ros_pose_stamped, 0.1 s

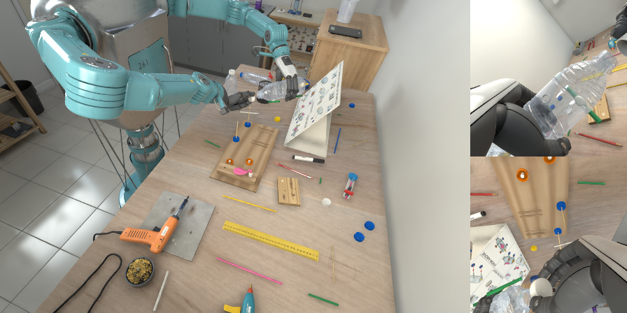R 496 24 1035, 69 72 3, -34 36 -87, 24, tips 16 27 124, 23 66 125, 6 66 125. L 606 126 1013, 18 -18 -97, -68 69 -25, 24, tips 21 -27 123, 21 -67 125, 4 -65 125. Base. Camera 666 -668 1471, -19 67 -72, 94 34 7
right_pose: {position: {x: 0.4964, y: 0.0238, z: 1.0347}, orientation: {x: -0.560, y: 0.416, z: -0.090, w: 0.711}}
right_gripper: {position: 0.0238}
right_thumb: {thumb_x: 0.0160, thumb_y: 0.0272, thumb_z: 0.1242}
right_index: {index_x: 0.0234, index_y: 0.0660, index_z: 0.1255}
right_middle: {middle_x: 0.0064, middle_y: 0.0660, middle_z: 0.1252}
left_pose: {position: {x: 0.6060, y: 0.1265, z: 1.0130}, orientation: {x: -0.376, y: 0.918, z: -0.119, w: 0.046}}
left_gripper: {position: 0.0242}
left_thumb: {thumb_x: 0.0212, thumb_y: -0.0265, thumb_z: 0.1234}
left_index: {index_x: 0.0206, index_y: -0.0666, index_z: 0.1247}
left_middle: {middle_x: 0.0039, middle_y: -0.0648, middle_z: 0.1247}
base: {forward: 0.0000, left: 0.0000, turn_left: 0.000}

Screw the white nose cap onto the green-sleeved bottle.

right_pose: {position: {x: 0.4978, y: 0.0265, z: 1.0347}, orientation: {x: -0.561, y: 0.416, z: -0.091, w: 0.710}}
right_gripper: {position: 0.0087}
right_thumb: {thumb_x: 0.0165, thumb_y: 0.0383, thumb_z: 0.1213}
right_index: {index_x: 0.0225, index_y: 0.0598, index_z: 0.1240}
right_middle: {middle_x: 0.0062, middle_y: 0.0605, middle_z: 0.1234}
left_pose: {position: {x: 0.6058, y: 0.1265, z: 1.0133}, orientation: {x: -0.376, y: 0.918, z: -0.120, w: 0.046}}
left_gripper: {position: 0.0089}
left_thumb: {thumb_x: 0.0224, thumb_y: -0.0367, thumb_z: 0.1213}
left_index: {index_x: 0.0202, index_y: -0.0574, index_z: 0.1226}
left_middle: {middle_x: 0.0039, middle_y: -0.0646, middle_z: 0.1245}
